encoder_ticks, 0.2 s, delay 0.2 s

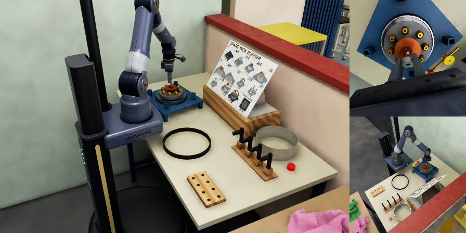R joints -40 35 99 0 47 -110, 375 259 175, 0 -1 -100, -50 -87 1, 24. Torso joints 583. Base. Camera -369 -1248 965, 39 76 -53, 88 -47 -2
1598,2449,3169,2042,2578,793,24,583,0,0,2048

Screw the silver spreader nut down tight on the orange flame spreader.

1634,2462,3153,2125,2606,701,0,583,0,0,2048
